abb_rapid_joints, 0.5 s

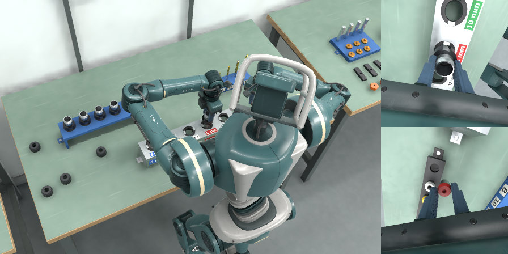R joints 33 58 -41 127 -113 103 -67, 349 -261 903, 0 0 -100, 87 50 0, 25. L joints 91 10 -98 105 -91 82 5, 351 -35 940, -1 0 -100, -100 0 1, 31. Torso joints 413. Base. Camera -480 543 2307, 49 -29 -82, -44 -90 6
T_ROB_R: MoveAbsJ [33.3,58.3,-40.7,126.8,-113.1,102.8,-66.6], vmax, fine, tool0;
T_ROB_R: g_MoveTo 25.1;
T_ROB_L: MoveAbsJ [91.1,10.0,-98.3,105.1,-90.6,81.7,4.8], vmax, fine, tool0;
T_ROB_L: g_MoveTo 31.2;
Set_torso [413.0];
Set_base [0.0,0.0,0.0];

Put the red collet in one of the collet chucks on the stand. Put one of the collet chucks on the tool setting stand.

T_ROB_R: MoveAbsJ [33.4,58.4,-40.6,126.8,-113.0,102.9,-66.6], vmax, fine, tool0;
T_ROB_R: g_MoveTo 16.4;
T_ROB_L: MoveAbsJ [90.2,9.7,-99.4,105.2,-92.2,81.0,5.5], vmax, fine, tool0;
T_ROB_L: g_MoveTo 21.6;
Set_base [-0.1,0.2,0.0];
